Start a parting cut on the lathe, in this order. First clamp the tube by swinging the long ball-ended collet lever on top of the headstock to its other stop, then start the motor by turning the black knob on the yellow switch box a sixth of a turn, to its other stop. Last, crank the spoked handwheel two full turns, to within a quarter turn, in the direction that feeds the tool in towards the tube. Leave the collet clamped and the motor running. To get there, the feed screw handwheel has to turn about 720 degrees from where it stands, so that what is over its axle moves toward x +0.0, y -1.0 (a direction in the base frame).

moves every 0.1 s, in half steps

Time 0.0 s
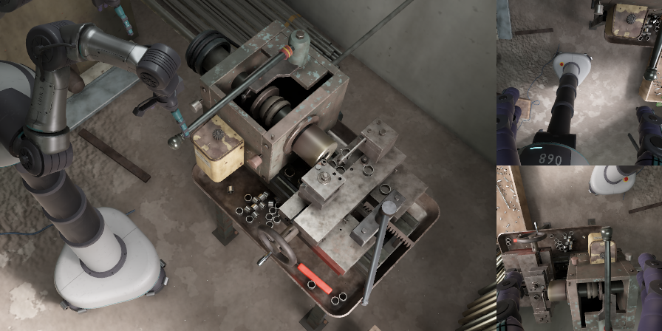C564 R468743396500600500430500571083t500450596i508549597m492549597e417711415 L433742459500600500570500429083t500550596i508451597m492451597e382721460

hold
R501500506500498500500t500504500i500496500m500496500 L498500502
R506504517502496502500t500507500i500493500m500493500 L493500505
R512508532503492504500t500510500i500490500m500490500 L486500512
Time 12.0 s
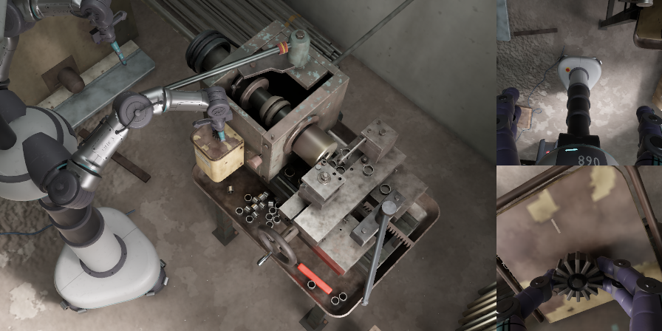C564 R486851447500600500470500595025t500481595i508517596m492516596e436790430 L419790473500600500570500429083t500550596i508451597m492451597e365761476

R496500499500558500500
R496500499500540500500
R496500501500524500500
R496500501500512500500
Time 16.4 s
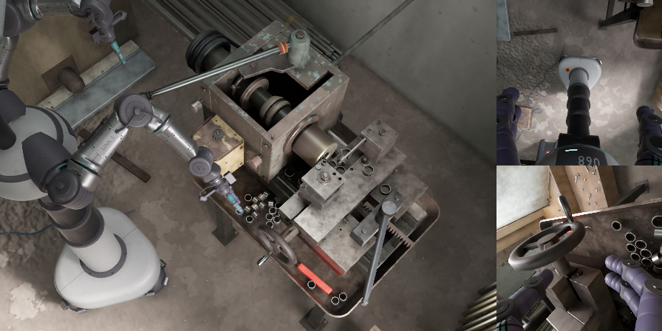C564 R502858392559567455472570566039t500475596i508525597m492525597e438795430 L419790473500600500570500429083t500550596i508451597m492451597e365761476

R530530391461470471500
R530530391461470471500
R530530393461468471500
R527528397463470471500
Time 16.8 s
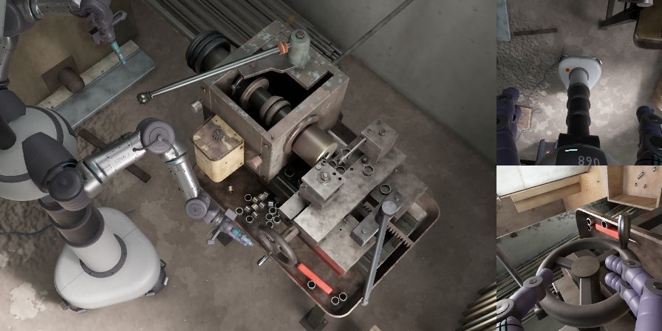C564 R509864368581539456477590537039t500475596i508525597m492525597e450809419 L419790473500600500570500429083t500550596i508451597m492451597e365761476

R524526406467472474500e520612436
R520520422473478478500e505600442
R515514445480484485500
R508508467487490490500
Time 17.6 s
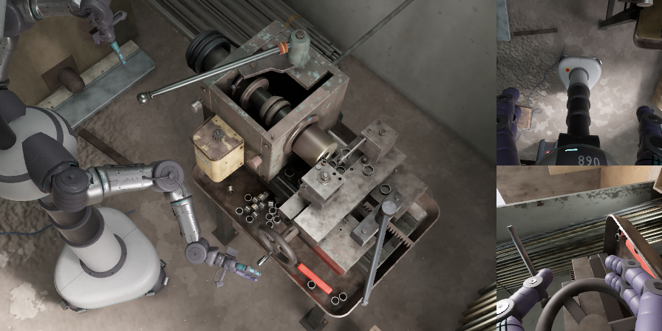C564 R514869350593514466489599511039t500475596i508525597m492525597e453831404 L419790473500600500570500429083t500550596i508451597m492451597e365761475

hold
R498504500 L498504500
R498518500e500516500 L498518500e500518500
R500534500e500534500 L500536500e500536500
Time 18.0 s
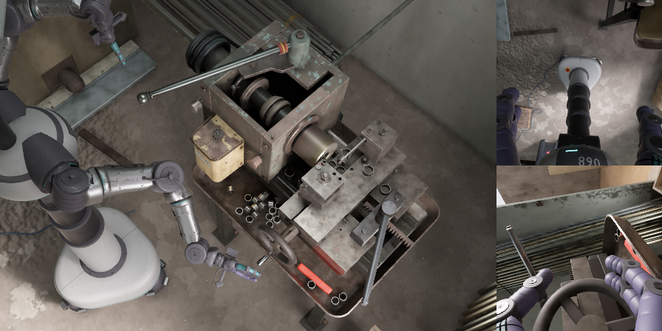C564 R514871349593514466489599511039t500475596i508525597m492525597e453833404 L419791473500600500570500429083t500550596i508451597m492451597e365763476

R500546500e500546500 L500548500e500544502
R500550500e498548498 L500550500e498542504
R500546500e500544498 L498544500e498542502
R500536500e502538502 L498536500e500542498
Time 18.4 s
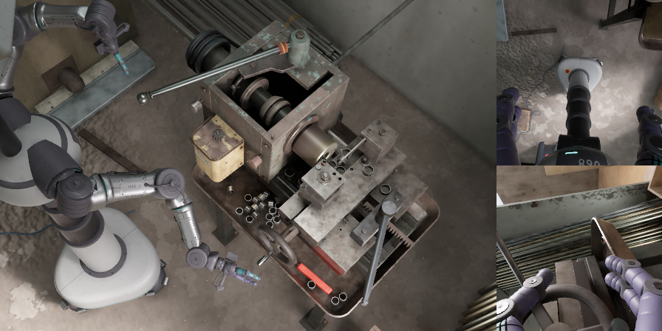C564 R514880349593514466489599511039t500475596i508525597m492525597e453843404 L419801473500600500570500429083t500550596i508451597m492451597e365772476

R500520500e503526506 L500522500e503534494
hold
hold
hold
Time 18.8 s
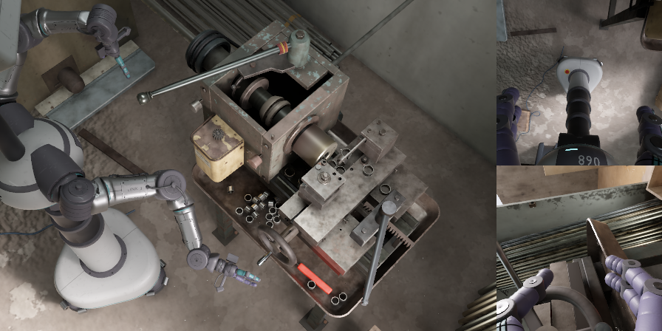C564 R514884350593514466489599511039t500475596i508525597m492525597e453846405 L419804473500600500570500429083t500550596i508451597m492451597e365776475

hold
hold
hold
hold
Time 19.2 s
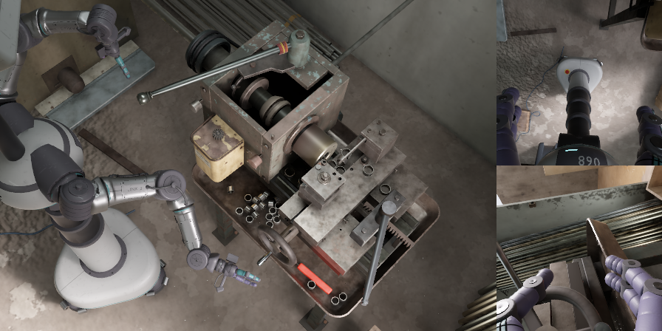C564 R514884350593514466489599511039t500475596i508525597m492525597e453846405 L419805473500600500570500429083t500550596i508451597m492451597e365776475

R505506507t500503500i500497500m500497500
R514514514t500505500i500495500m500495500
R523514521t500505500i500495500m500495500
R529512526t500505500i500495500m500494500
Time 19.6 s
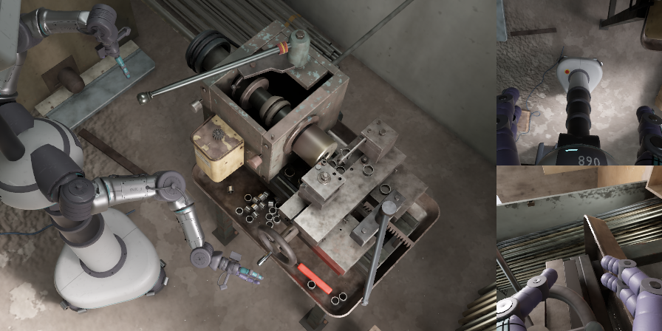C564 R517886352593514466489599511032t500478596i508521597m492521597e453847404 L419805473500600500570500429083t500550596i508451597m492451597e365776475

R530510530t500506500i500495500m500494500
R530508532t500506500i500495500m500494500
R528504530t500506500i500495500m500494500
R527502526t500506500i500495500m500494500
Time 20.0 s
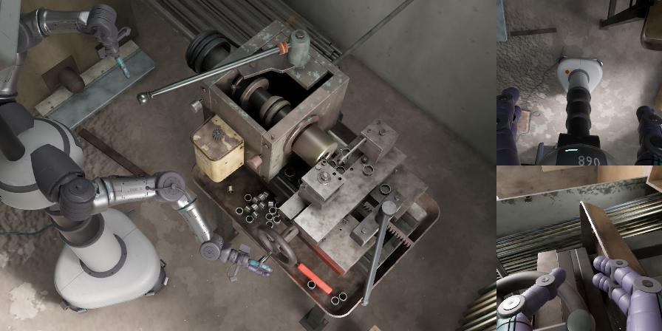C564 R524888359593514466489599511019t500485596i508516597m492514597e452848404 L419805473500600500570500429083t500550596i508451597m492451597e365776475

R522500521t500506500i500495500m500494500
R516500516t500506500i500495500m500494500
R509500509t500506500i500495500m500494500
R503500504t500506500i500495500m500494500
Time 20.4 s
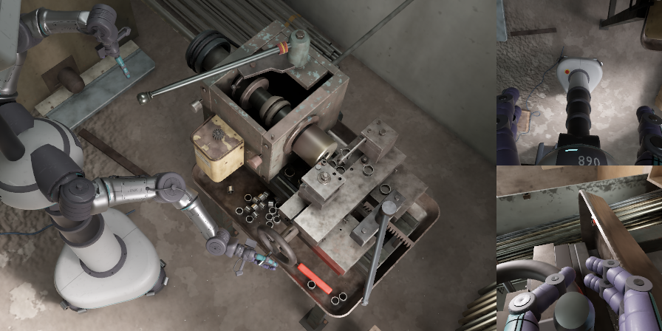C564 R527888362593514466489599511005t500492596i508510597m492507597e453848403 L419805473500600500570500429083t500550596i508451597m492451597e365776475

R499498506t500506500i500495500m500494500
R495496509i500495500
R486494514i500495500
R477490521t500505498i500497499m500495498
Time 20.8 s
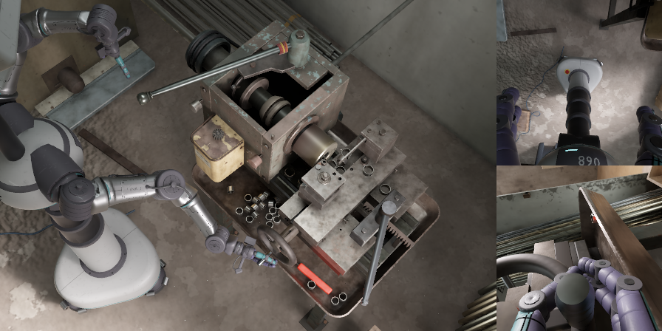C564 R526887364593514466489599511000t500497597i508505597m492503598e452847406 L419805473500600500570500429083t500550596i508451597m492451597e365776475

R468478532t500508495i500494497m500492496
R463464538t500517489i500488493m500485492
R465448534t500522483i500483489m500475484 L498498500
R475434525t500523479i500480487m500470479
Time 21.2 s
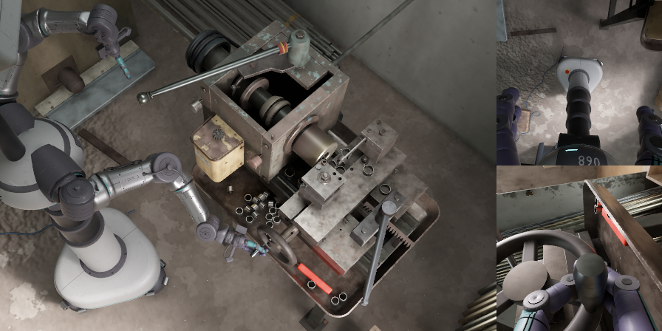C564 R519881371593515466489599511000t500506592i508500595m492504598e449840417 L419805473500600500570500429083t500550596i508451597m492451597e365776475

R487424510t500518483m500473482
R498424502t500512489i500490493m500483488
R509432491t500505496i500494496m500491494
R519438480t500504499i500494497
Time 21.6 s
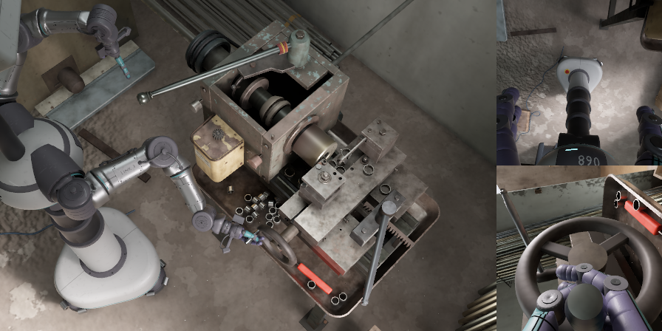C564 R519866372593514466489599511000t500518582i508491589m492489590e449828421 L419804473500600500570500429083t500550596i508451597m492451597e365776475

R528448467t500502501i500493496m500489493
R537456460t500502501i500491495
R544470455t500503499i500490494
R547482452t500504497i500490493m500488491
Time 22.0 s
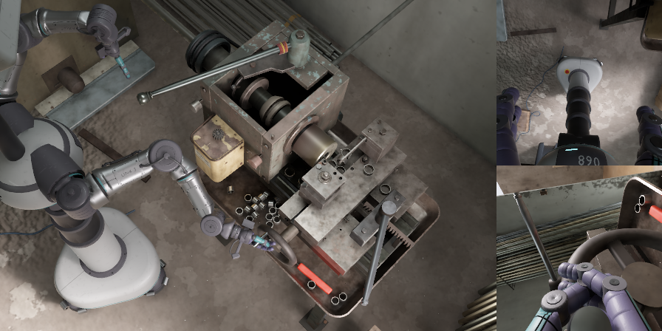C564 R526857364593514466489599511000t500519584i508491591m492489591e454821413 L419804473500600500570500429083t500550596i508451597m492451597e365776475

R547498452
R547516452
R544536453t500482512i500511506m500511506
R540548459t500479512m500515507
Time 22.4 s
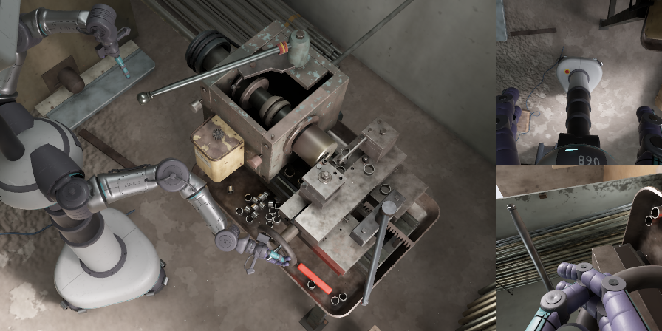C564 R536859354593514466489599511000t500517586i508492592m492489591e459826401 L419804473500600500570500429083t500550596i508451597m492451597e365776475

R528556469t500490507i500504502m500504503
R519566480t500492505i500504501m500503501
R507574495m500502501
R495574505t500495504
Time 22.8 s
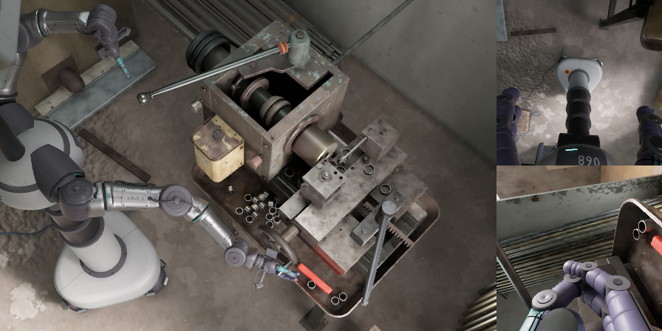C564 R541872349593515466488599512000t500509591i508495593m492493594e459839390 L419804473500600500570500429083t500550596i508451597m492451597e365776475

R482568516i500504502
R475562525m500503501
R465552534
R458542541
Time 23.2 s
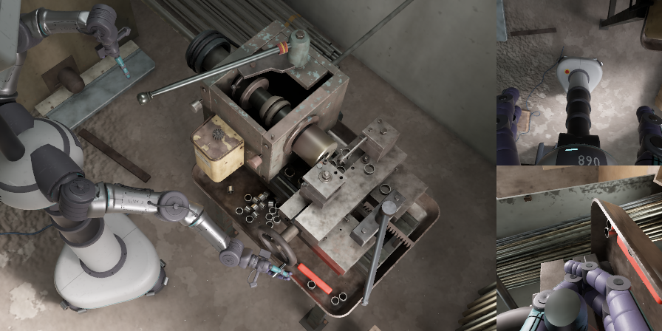C564 R536885354593514466489599511000t500509591i508495594m492493594e456848391 L419804473500600500570500429083t500550596i508451597m492451597e365776475

R454526546e479510566
R451510548
R451492548
R453480548
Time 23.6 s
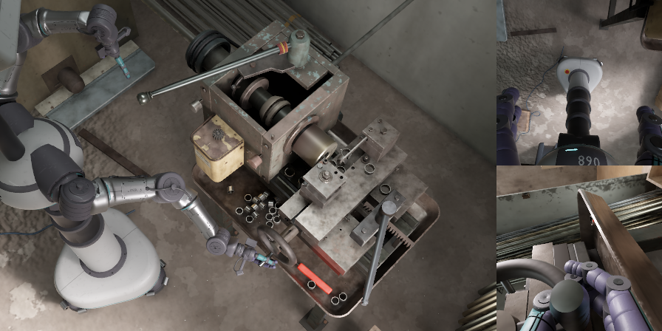C564 R526888364593515466489599511000t500509591i508495594m492493594e452848406 L419804473500600500570500429083t500550596i508451597m492451597e365776475

R458464545i500503502
R463452538t500500501i500499500m500498499
R472438527t500508494i500492495m500489493
R482428518t500515485i500485488m500481486
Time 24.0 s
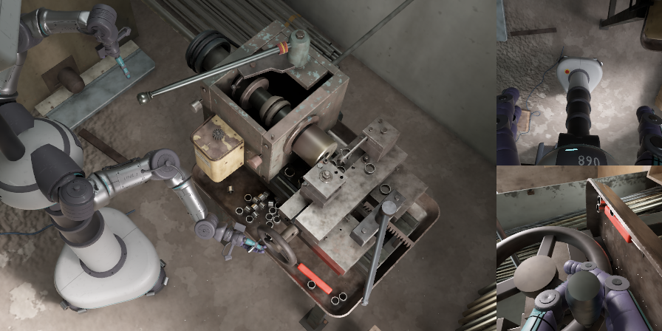C564 R519879372593514466489599511000t500512591i508494594m492494594e448839418 L419804473500600500570500429083t500550596i508451597m492451597e365776475

R495428505
R505432495t500511488i500489491
R516436482t500508492i500492494m500488491
R526440473t500507494
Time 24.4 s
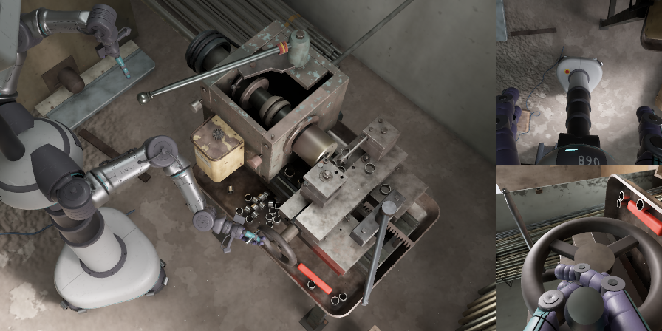C564 R519864371593514466489599511000t500516585i508489589m492488590e449827420 L419804473500600500570500429083t500550596i508451597m492451597e365776475

R533450464
R540462457
R547478452t500503498i500497498m500494496
R549492452t500497502i500502501m500499500
